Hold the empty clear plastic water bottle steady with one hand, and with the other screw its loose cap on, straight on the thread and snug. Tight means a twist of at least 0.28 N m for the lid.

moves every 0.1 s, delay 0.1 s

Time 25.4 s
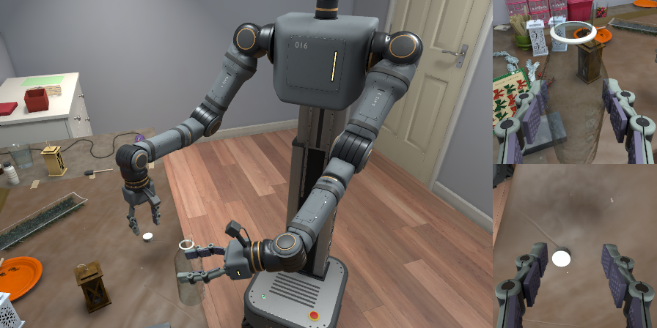C531 R422676451502600498431500428055e466618521 L467649385404526508508500600056e568608444

R488529532501482502500
R491520523501484502500
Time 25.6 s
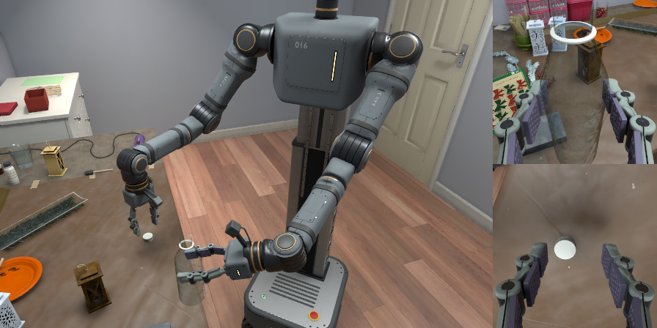C531 R420682457501600499440500420055e465618525 L467649385404526508508500600056e568608444

R494513516501487501500
R498506508501492501500
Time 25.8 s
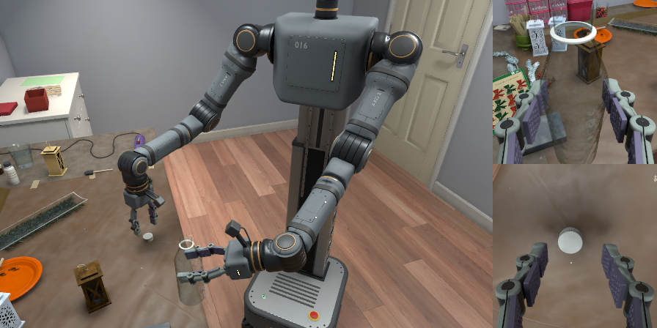C531 R418685461501600500447500415055e465618527 L467649385404526508508500600056e568608444

hold
R501499501
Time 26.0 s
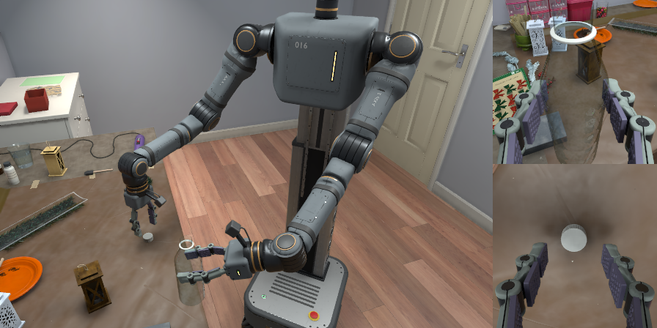C531 R418686461500600500450500413055e465618528 L467649385404526508508500600056e568608444

hold
hold
R501506501
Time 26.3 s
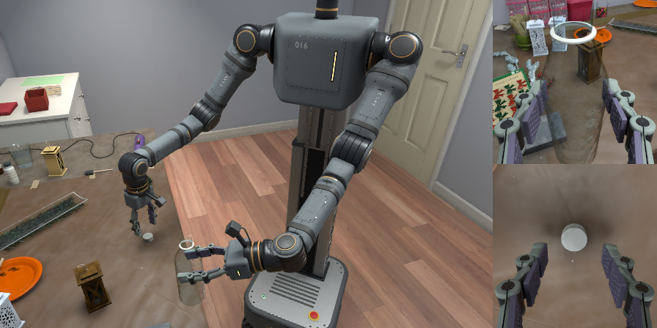C531 R418686462500600501450500413055e465618528 L467649385404526508508500600056e568608444

R501515501
R502521501
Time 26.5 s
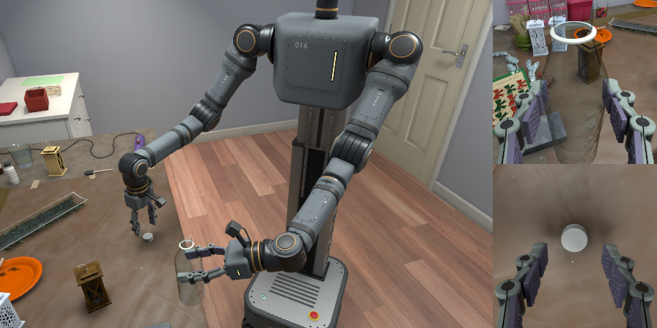C531 R418688462500600501450501413055e465618527 L467649385404526508508500600056e568608444

R502521501
R502516501
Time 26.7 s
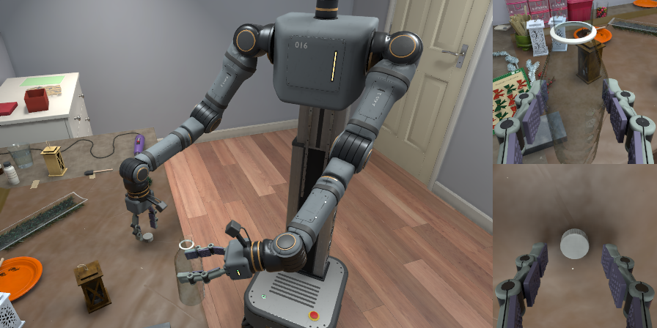C531 R418693462500600501450501413055e466619525 L467649385404526508508500600056e568608444

R501511501
R501505501
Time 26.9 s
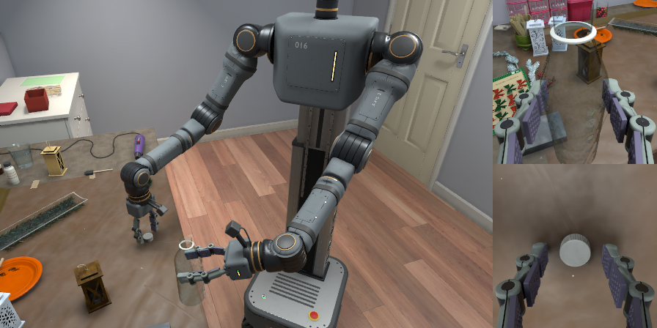C531 R418695462500600501450501413055e467619524 L467649385404526508508500600056e568608444

hold
hold
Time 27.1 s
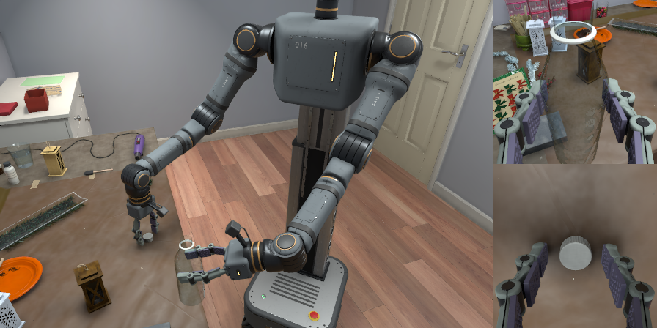C531 R418696462500600501450501413055e467619524 L467649385404526508508500600056e568608444

R501499500499500500460
R501498500499500500460
R501498501500500500460
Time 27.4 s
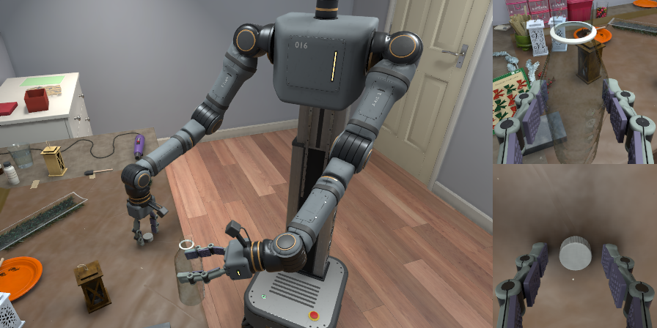C531 R418696462500600500450500413055e467619525 L467649385404526508508500600056e568608444

R501498501500500500460
R501499501500500500460
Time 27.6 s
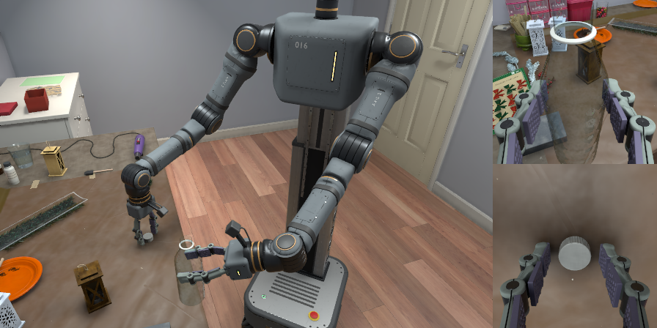C531 R418696462500600500450500413039e467619525 L467649385404526508508500600056e568608444

R502499500500500500468
hold
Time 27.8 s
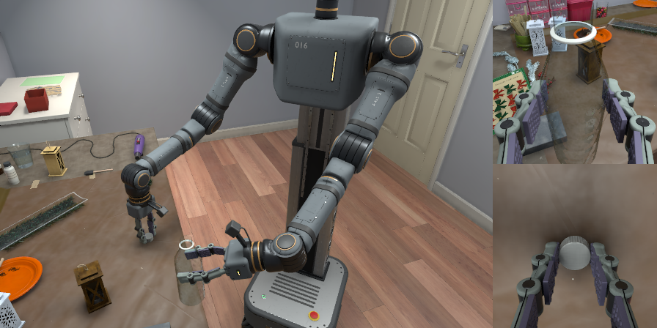C531 R418696462500600500450500413031e467619525 L467649385404526508508500600056e568608444

hold
hold
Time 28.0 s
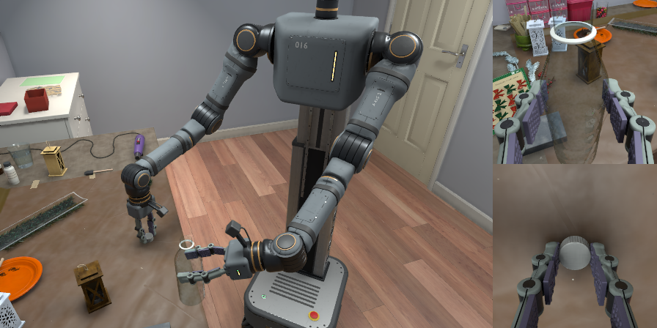C531 R418696462500600500450500413030e467619524 L467649385404526508508500600056e568608444

hold
R501491500500496501500
R502481498500492501500
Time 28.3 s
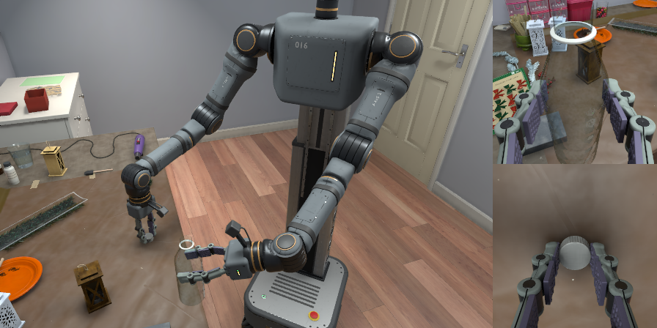C531 R418695462500600500451500413030e467619525 L467649385404526508508500600056e568608444

R505468490500487500500
R510459482500483499500
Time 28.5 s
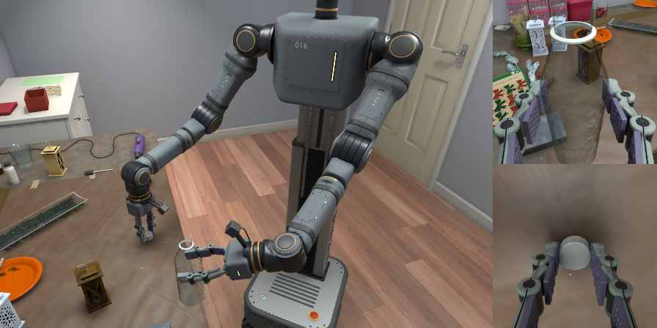C531 R419691461499600500457500410030e466619526 L467649385404526508508500600056e568608443

R515453472500481500500
R518452465500480500500
